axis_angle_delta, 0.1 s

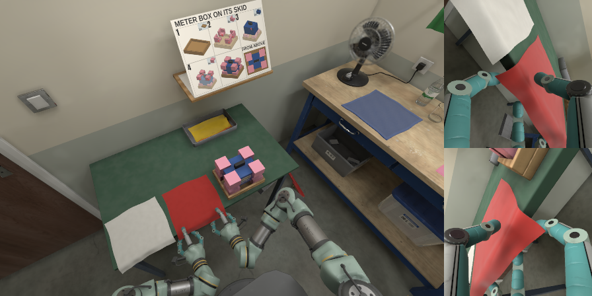R 519 -83 -11, 94 0 -34, -34 0 -94, 56, tips 0 -37 147, 31 18 146, -30 17 147. L 519 90 -12, 94 0 -34, 34 0 94, 54, tips 0 35 146, 30 -18 146, -30 -17 146. Base. Camera 223 69 993, 51 -29 -81, -50 -87 0

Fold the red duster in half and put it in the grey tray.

right position: -0.3 -0.3 0.5; rotation: -0.02 -0.89 -0.46 0.1; gripper: 4.9; thumb: 0.0 0.3 -0.1; index: -0.4 -0.2 -0.1; middle: 0.4 -0.2 -0.1
left position: -0.4 0.2 0.5; rotation: 0.43 -0.18 0.88 0.1; gripper: 4.9; thumb: 0.0 -0.3 0.1; index: -0.2 0.1 0.1; middle: 0.2 0.1 0.1
base: 0.0 0.0 0.0
